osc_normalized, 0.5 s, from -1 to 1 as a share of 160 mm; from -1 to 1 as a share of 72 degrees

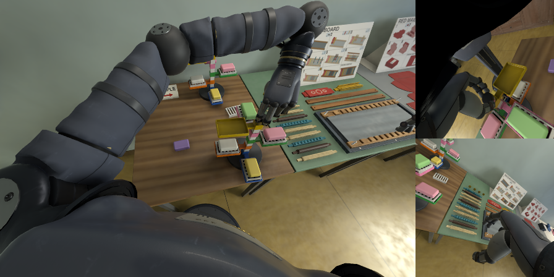R 430 -401 1099, 0 0 -100, 97 25 0, 70, tips 15 4 125, 23 89 126, 6 89 125, -10 40 66, -22 39 60. L 438 -49 1062, 0 0 -100, 100 -7 0, 21, tips 23 -29 124, 23 -66 125, 4 -63 125, -10 -43 56, -22 -41 51. Base. Head 18 57. Camera 117 21 1378, 51 17 -84, 31 -95 0

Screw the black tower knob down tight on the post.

[0.000, 0.000, 0.000, 0.000, 0.000, 0.000, -0.45, 0.000, 0.000, 0.000, 0.000, 0.000, 0.000, 0.000, 0.000, 0.000, 0.000, 0.000, 0.000, 0.000, 0.000, 0.000, 0.000, 0.000, 0.000, 0.000, 0.000, 0.000, 0.22, -0.001, 0.109, 0.015, 0.002, -0.071, 0.007, -0.003, -0.080, 0.011, 0.003, 0.001, 0.022, -0.002, 0.007, 0.007, 0.000, 0.000, 0.000, 0.000, 0.000]
